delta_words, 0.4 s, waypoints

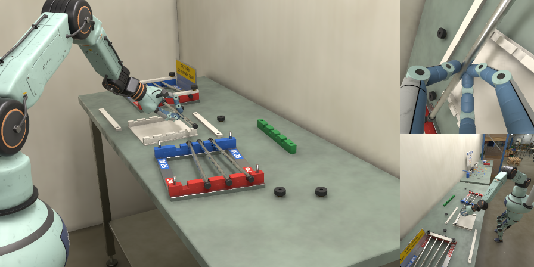R -104 560 1602, 72 63 31, -57 78 -26, 5, tips 0 -19 146, 5 4 146, -5 4 146. Base. Camera 623, -1 37 93, 100 4 0

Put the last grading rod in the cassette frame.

R right 7 up 12 near 145 tipnear 3 cw 5 tipleft 4 open 2t500515493i482489486m518489486 B500500500
